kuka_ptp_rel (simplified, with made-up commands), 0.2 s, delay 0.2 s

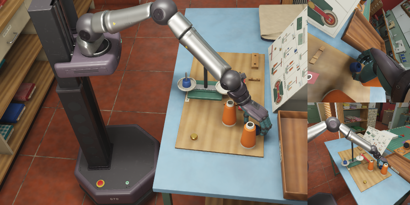R joints 17 72 -21 56 34 18 -29, 708 -334 35, -6 -17 -98, 94 -35 0, 44, tips 15 18 124, 21 76 125, 4 77 125, -13 78 122, -27 80 109. Torso joints 774. Base. Camera 465 -1248 1186, -10 68 -73, 99 3 -11

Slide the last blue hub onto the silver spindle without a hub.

GRIP(39.9)
SET_thumb({thumb_x -0.2, thumb_y 5.1, thumb_z 0.0})
SET_index({index_x 0.0, index_y -4.8, index_z 0.0})
SET_middle({middle_x 0.0, middle_y -4.4, middle_z 0.0})
SET_ring({ring_x 0.0, ring_y -4.8, ring_z 0.0})
SET_little({little_x -0.1, little_y -5.8, little_z 0.0})
